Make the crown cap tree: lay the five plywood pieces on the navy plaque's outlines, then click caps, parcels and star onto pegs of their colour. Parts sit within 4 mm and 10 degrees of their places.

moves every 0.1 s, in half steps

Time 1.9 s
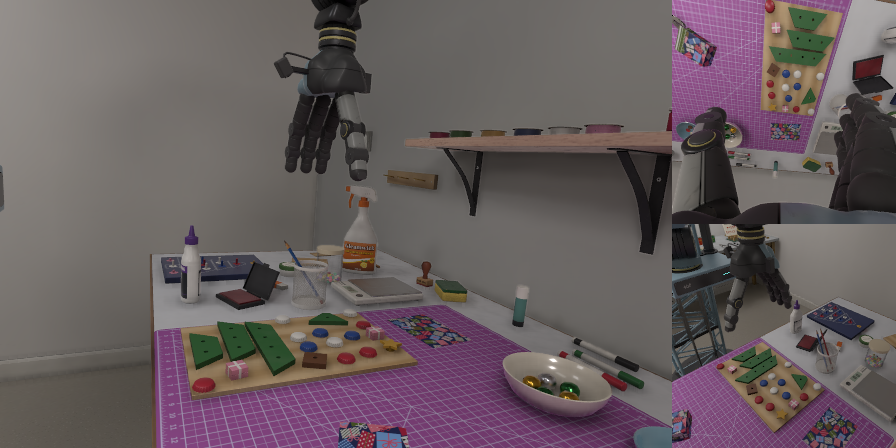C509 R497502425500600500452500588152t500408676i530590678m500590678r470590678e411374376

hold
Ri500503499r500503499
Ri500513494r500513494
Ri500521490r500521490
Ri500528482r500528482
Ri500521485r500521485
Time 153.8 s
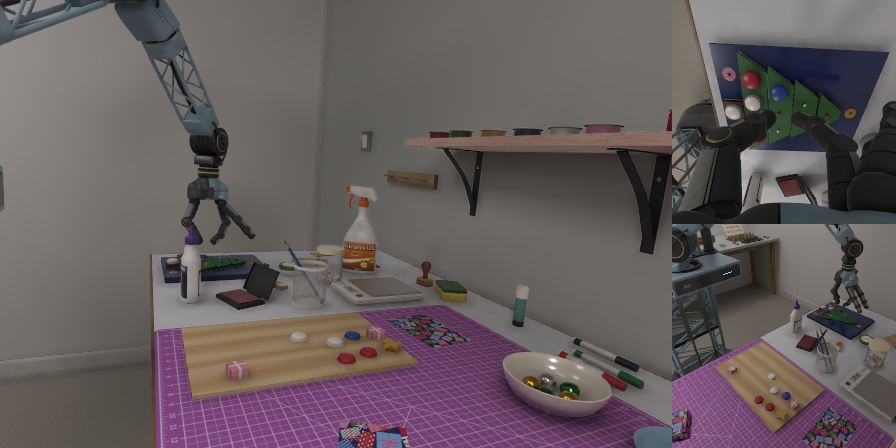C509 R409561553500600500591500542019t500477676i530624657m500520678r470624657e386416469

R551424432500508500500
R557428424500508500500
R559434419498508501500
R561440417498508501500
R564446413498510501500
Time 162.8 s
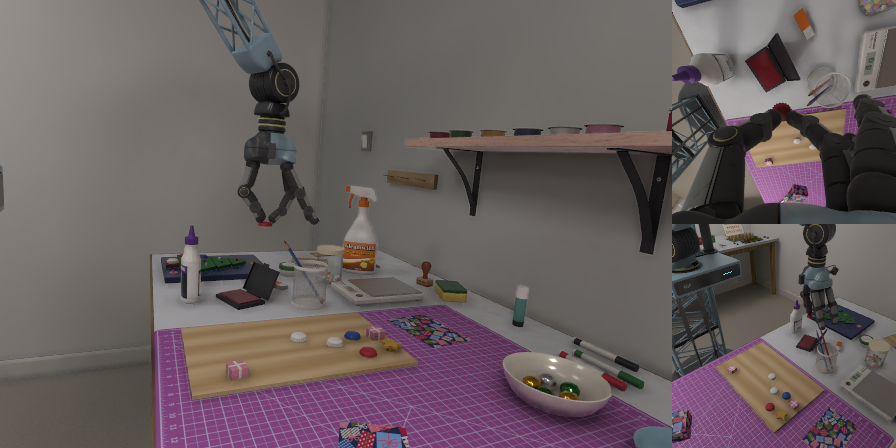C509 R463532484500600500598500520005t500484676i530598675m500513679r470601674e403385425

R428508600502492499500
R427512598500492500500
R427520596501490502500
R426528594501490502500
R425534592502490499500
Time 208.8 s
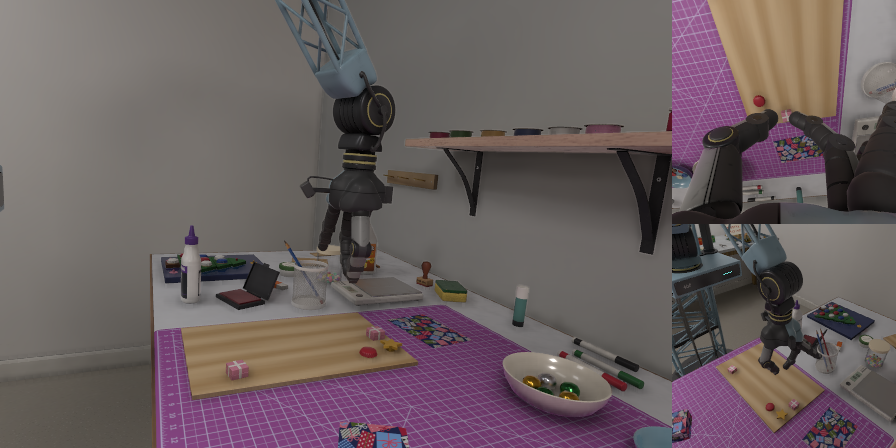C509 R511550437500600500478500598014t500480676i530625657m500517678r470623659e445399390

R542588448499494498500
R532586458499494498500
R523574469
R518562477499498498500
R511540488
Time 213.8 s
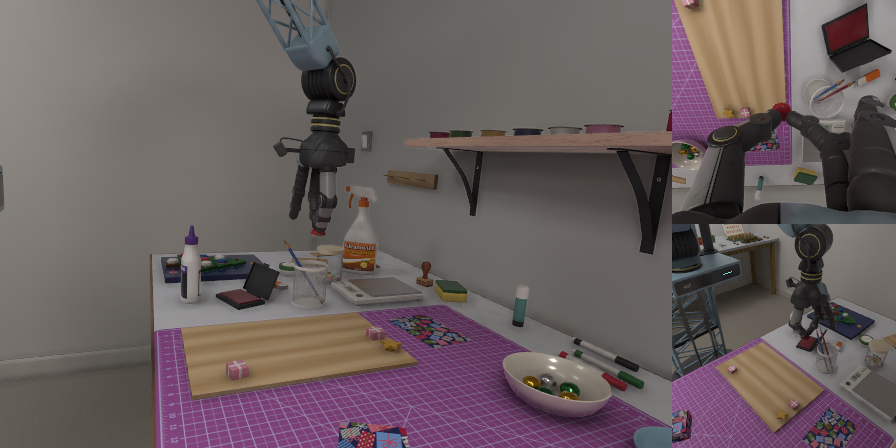C509 R493532466500600500468500595005t500484676i530604673m500513678r470596676e431390400

R437474597
R437482597500496500500
R437490597501496502500
R435498597
R435504595501498502500
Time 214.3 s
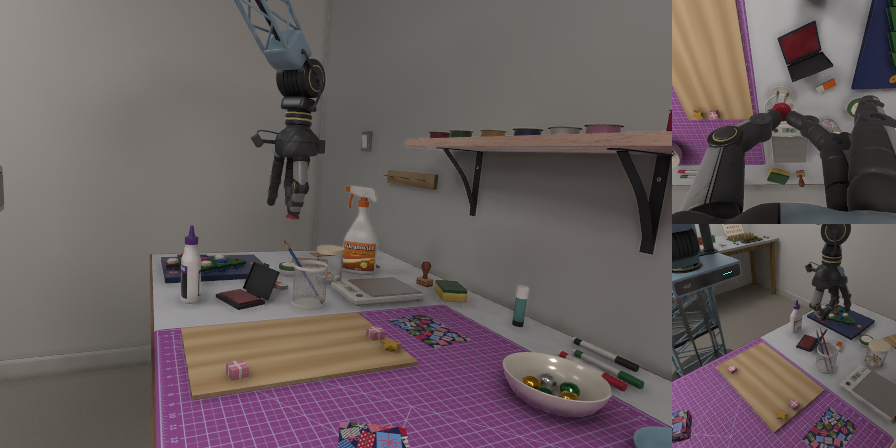C509 R477528490500600500466500594005t500484676i530604673m500513678r470594676e425390412

R435512597500496500500
R435520597
R437522595502496499500
R436528593
R440534592502496499500
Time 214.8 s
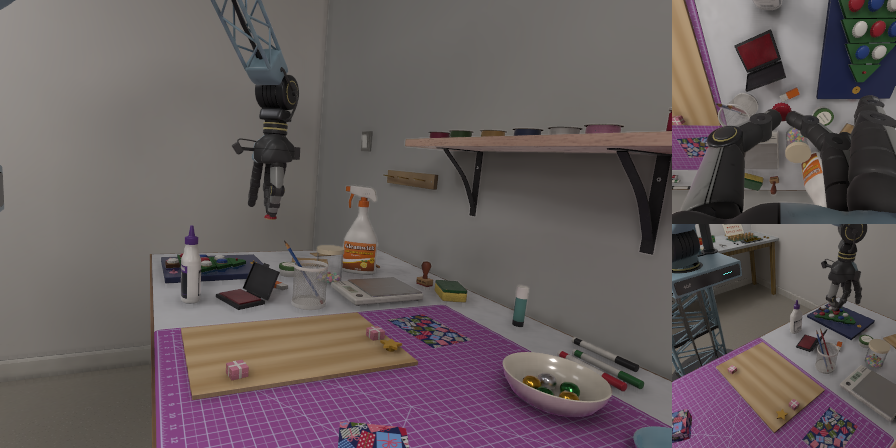C509 R459533516500600500463500593005t500484676i530604673m500513678r470594676e422396427

R440542592
R441546589500496500500
R441550587
R442556585502496499500
R444560584502496499500
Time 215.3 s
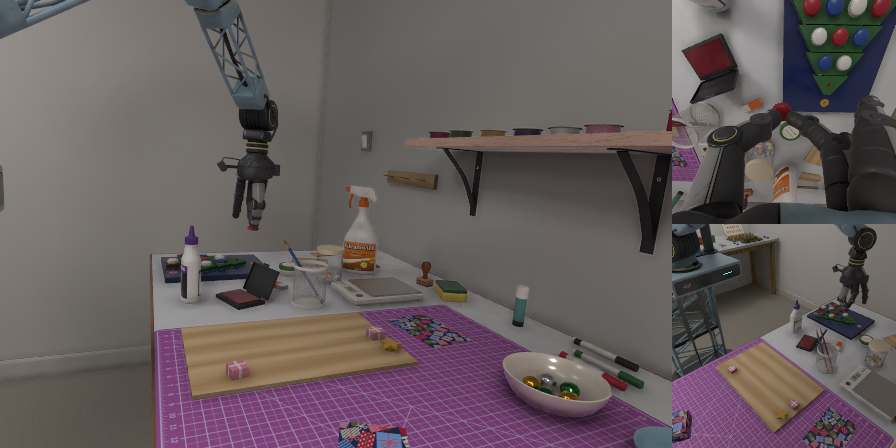C509 R444546538500600499460500592005t500484676i530604673m500513678r470594676e420409445

R446566579502496499500
R449568576502496499500
R455570568
R461566559502498499500
R469560546
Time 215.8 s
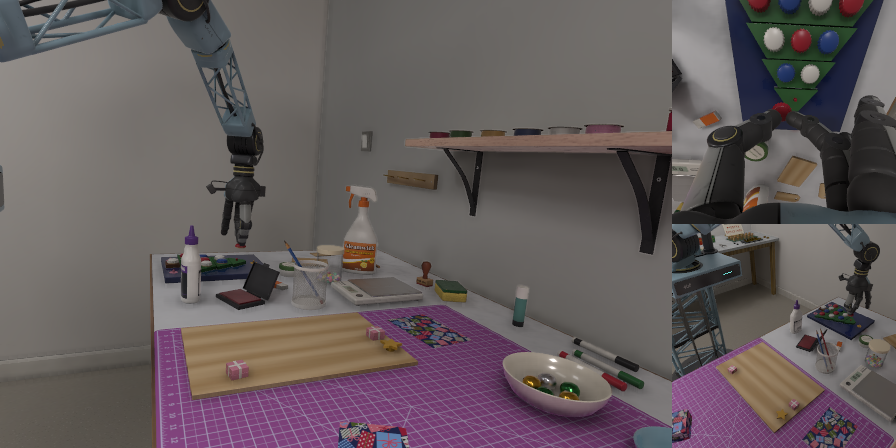C509 R432563555500600499458500591005t500484676i530604673m500513678r470594676e416425462

R477548533502498499500
R487532519
R493518511
hold
hold
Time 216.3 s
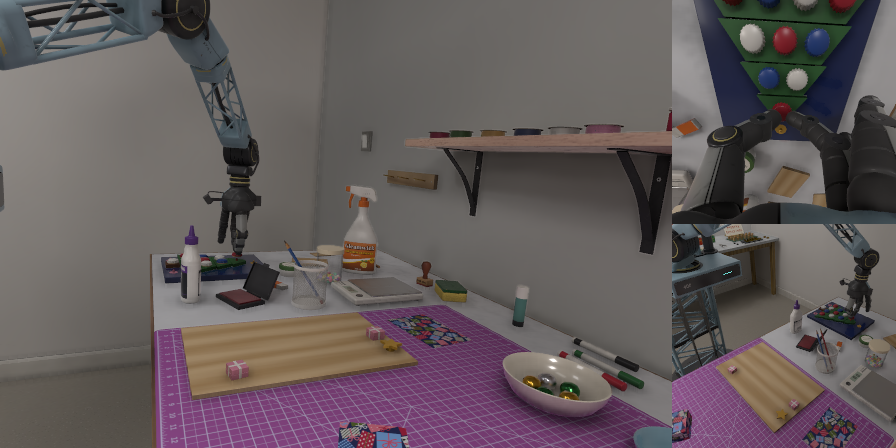C509 R430569559500600500457500591005t500484676i530604673m500513678r470594676e414432467

hold
hold
R500504500
R500506500
R500510500
R500508500
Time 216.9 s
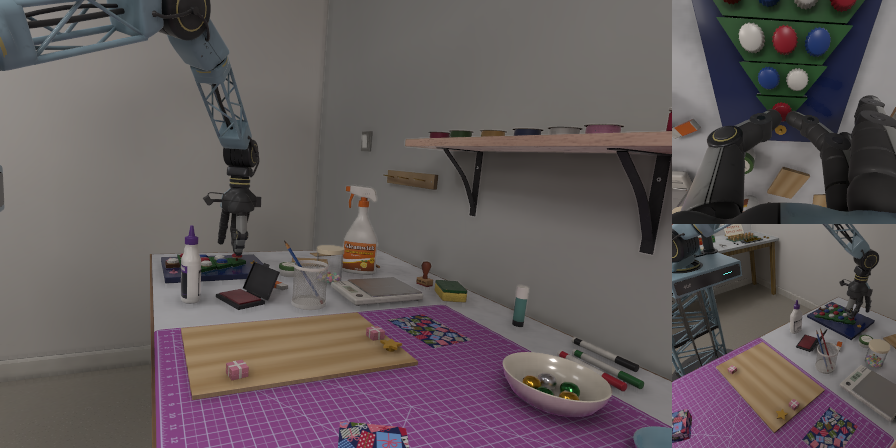C509 R430570559500600500457500591005t500484676i530604673m500513678r470594676e414432467

R499510498
R499508498
hold
hold
R502500499
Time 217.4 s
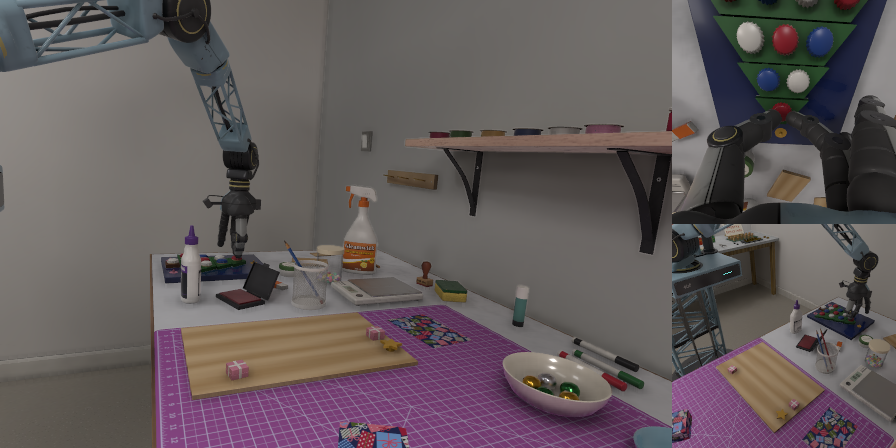C509 R430572559500600500457500591005t500484676i530605673m500513678r470594676e414433468

hold
hold
hold
R500506500t500509496m500485493
R500512500t500511495m500482492
R500518500t500512495
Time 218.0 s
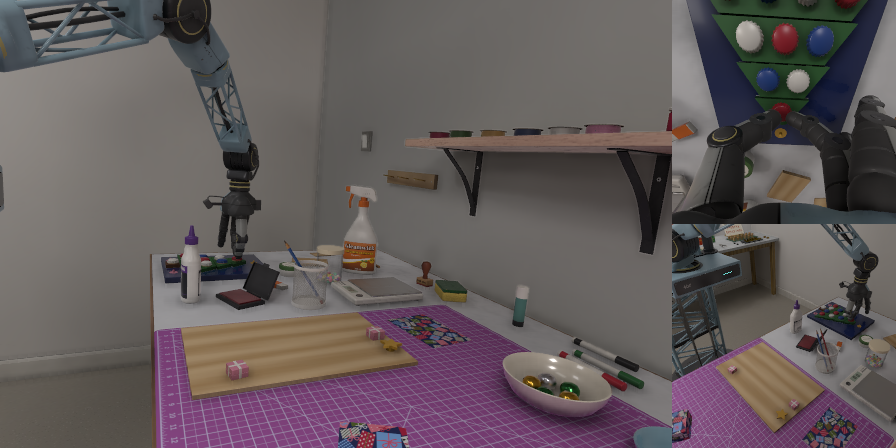C509 R430572559500600500458500591005t500484676i530605672m500513678r470594676e415434468

R499526498m500482492
R499532498
R499538498
hold
hold
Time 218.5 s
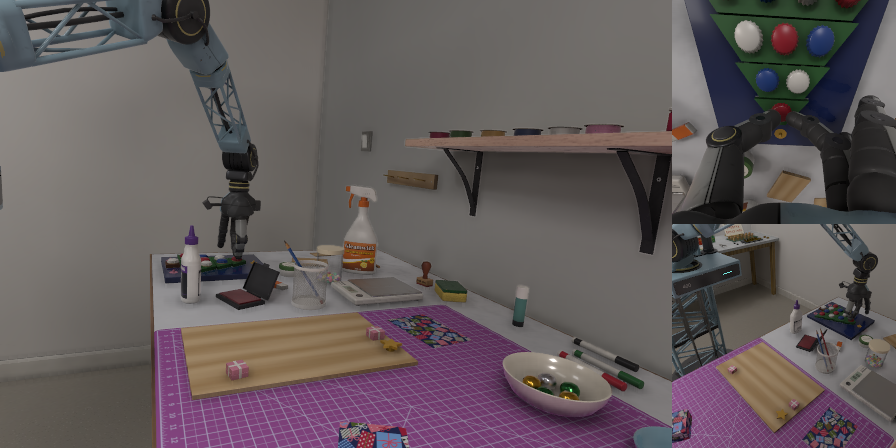C509 R430572559501600500458500591005t500484675i530605672m500513678r470594676e414434469

R501536497
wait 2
R501526497t500511496i500505496m500484493r500503499
R501516497t500505498i500510493m500492496r500514493
R501508497t500499500i500517488m500501500r500526484
R501500497t500496501i500515489m500505501r500522486
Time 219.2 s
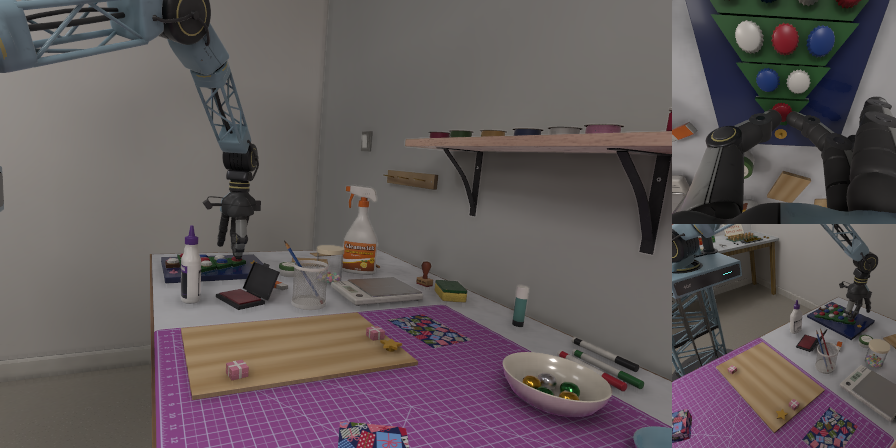C509 R430572559500600500458500591006t500484675i530613667m500514677r470611667e414434468

R501490497m500505501r500516489
R503478495t500495501i500505496m500505501r500509492
R503462484t500498500i500505495m500502500
R508450472i500505495
R513442451
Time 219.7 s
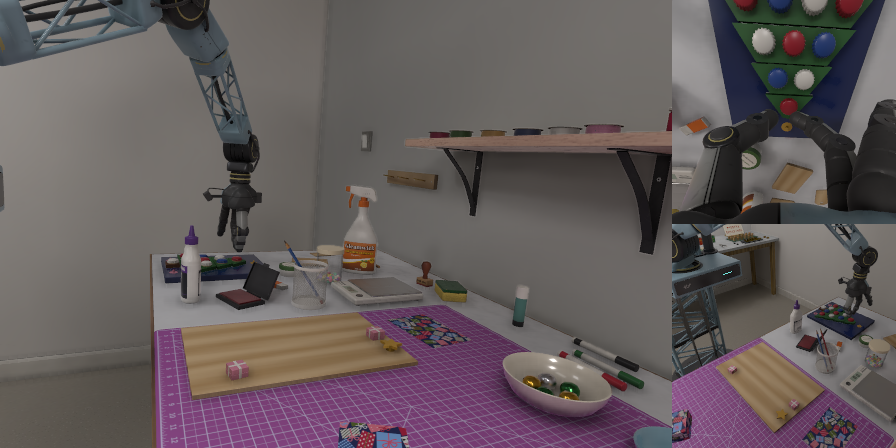C509 R431566556500600500457500591014t500480676i530620661m500518678r470624657e415428464

R518440433500498500500
R523442412
R528446400498496501500
R530454393
R531460391498496501500
